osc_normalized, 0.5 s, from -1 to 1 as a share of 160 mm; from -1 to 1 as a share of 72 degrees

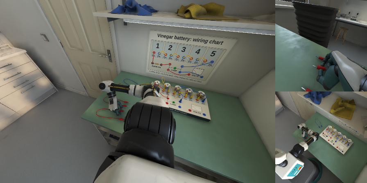R 227 -426 868, -46 -7 -88, -13 99 -1, 1, tips 18 36 106, 18 59 107, 7 45 63, -10 42 56, -22 42 51. Base. Head -75 45. Camera 20 -85 1484, 17 -68 -71, -97 -26 2

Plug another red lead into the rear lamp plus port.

[0.637, 0.120, 0.403, 0.045, -0.302, 0.076, 1.00, 0.004, 0.003, -0.008, 0.000, -0.013, -0.006, 0.000, 0.000, 0.000, 0.000, 0.000, 0.000, 0.000, 0.000, 0.000, 0.000, 0.000, 0.000, 0.000, 0.000]
